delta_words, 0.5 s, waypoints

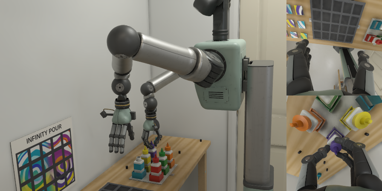R 23 634 1710, 1 100 -1, -95 0 -32, 27, tips 0 -19 144, 23 10 144, 0 26 148, -23 10 143. L -95 450 1244, 0 100 0, 37 0 93, 126, tips 0 76 145, 23 -74 147, 0 -74 147, -23 -74 147. Base. Camera 1575, -1 20 98, 100 4 0

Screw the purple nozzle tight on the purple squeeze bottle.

R left 2 near 1 ccw 1 open 7t500495499i500507500m500505499r500506501 L right 0 tipaway 0 B500500500
